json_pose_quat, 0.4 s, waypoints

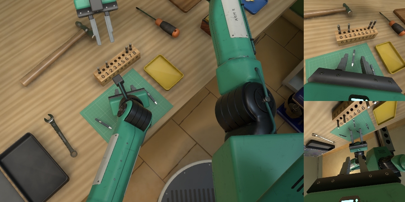R 419 -496 207, -18 79 -58, -97 -23 0, 26. L 376 -408 42, 17 -68 -71, -97 -23 0, 40. Camera 313 -14 930, -2 -37 -93, -100 5 1
{"right": {"position": [0.419, -0.496, 0.207], "rotation": [0.287, -0.697, 0.551, 0.358], "gripper": 0.026}, "left": {"position": [0.376, -0.408, 0.042], "rotation": [0.235, 0.726, -0.573, 0.300], "gripper": 0.040}}

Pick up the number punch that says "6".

{"right": {"position": [0.418, -0.497, 0.207]}, "left": {"position": [0.378, -0.408, 0.034], "rotation": [0.235, 0.723, -0.576, 0.300], "gripper": 0.026}}
